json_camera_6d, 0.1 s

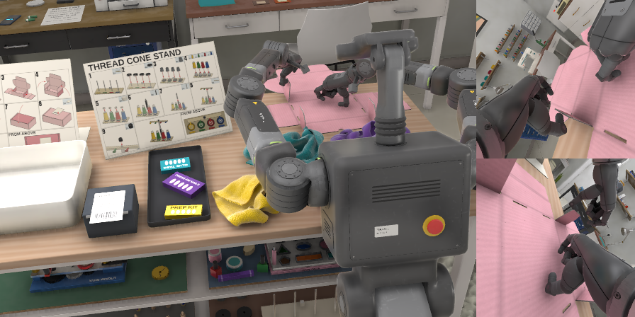R 320 -188 1783, 4 66 75, -88 -33 33, 29, tips 16 16 107, 16 78 107, 6 44 74, -10 40 66, -21 39 59. L 179 -282 1813, -3 56 83, -56 68 -48, 29, tips 18 -17 107, 16 -78 107, 6 -44 74, -10 -40 66, -22 -39 60. Base. Camera 856, -5 -83 -56
{"right": {"position": [0.320, -0.188, 1.783], "rotation": [-0.467, 0.679, -0.567, -0.884, -0.328, 0.334], "gripper": 0.029, "thumb": [0.016, 0.016, 0.107], "index": [0.016, 0.078, 0.107], "middle": [0.006, 0.044, 0.074], "ring": [-0.010, 0.040, 0.066], "little": [-0.021, 0.039, 0.059]}, "left": {"position": [0.179, -0.282, 1.813], "rotation": [0.829, 0.478, -0.289, -0.558, 0.678, -0.479], "gripper": 0.029, "thumb": [0.018, -0.017, 0.107], "index": [0.016, -0.078, 0.107], "middle": [0.006, -0.044, 0.074], "ring": [-0.010, -0.040, 0.066], "little": [-0.022, -0.039, 0.060]}, "base": [0.000, 0.000, 0.000]}

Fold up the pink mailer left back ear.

{"right": {"position": [0.320, -0.181, 1.787], "rotation": [-0.468, 0.676, -0.569, -0.883, -0.333, 0.331], "gripper": 0.030, "thumb": [0.018, 0.015, 0.107], "index": [0.016, 0.077, 0.108], "middle": [0.006, 0.044, 0.075], "ring": [-0.010, 0.040, 0.066], "little": [-0.021, 0.039, 0.059]}, "left": {"position": [0.202, -0.277, 1.825], "rotation": [0.898, 0.353, -0.263, -0.440, 0.721, -0.535], "gripper": 0.029, "thumb": [0.018, -0.016, 0.106], "index": [0.016, -0.078, 0.107], "middle": [0.006, -0.044, 0.075], "ring": [-0.010, -0.041, 0.066], "little": [-0.022, -0.039, 0.060]}, "base": [0.000, 0.000, 0.001]}
